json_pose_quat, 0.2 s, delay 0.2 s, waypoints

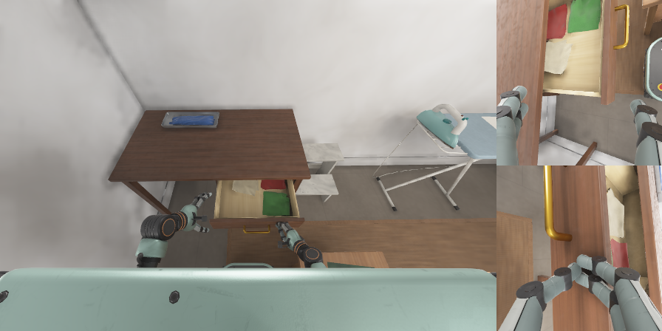R 348 -157 744, 69 37 -62, 66 1 75, 0, tips 0 -6 145, 12 5 146, -12 1 145. L 360 176 921, 48 -34 -81, -87 -2 -50, 126, tips 0 75 146, 12 -74 147, -12 -74 146. Base. Head 0 55. Camera 121 0 1601, 57 0 -82, 0 -100 0
{"right": {"position": [0.348, -0.157, 0.744], "rotation": [0.165, 0.577, 0.691, 0.404], "gripper": 0.000, "thumb": [0.000, -0.006, 0.145], "index": [0.012, 0.005, 0.146], "middle": [-0.012, 0.001, 0.145]}, "left": {"position": [0.360, 0.176, 0.921], "rotation": [0.063, -0.647, 0.698, -0.299], "gripper": 0.126, "thumb": [0.000, 0.075, 0.146], "index": [0.012, -0.074, 0.147], "middle": [-0.012, -0.074, 0.146]}, "base": [0.000, 0.000, 0.000], "head": [0.001, 0.959]}

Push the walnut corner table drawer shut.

{"right": {"position": [0.430, -0.156, 0.746], "rotation": [0.173, 0.569, 0.690, 0.413], "thumb": [0.000, -0.005, 0.144], "index": [0.012, 0.006, 0.146], "middle": [-0.012, 0.003, 0.146]}, "left": {"position": [0.361, 0.176, 0.921], "rotation": [0.061, -0.643, 0.699, -0.306], "middle": [-0.012, -0.073, 0.147]}, "head": [0.002, 0.959]}
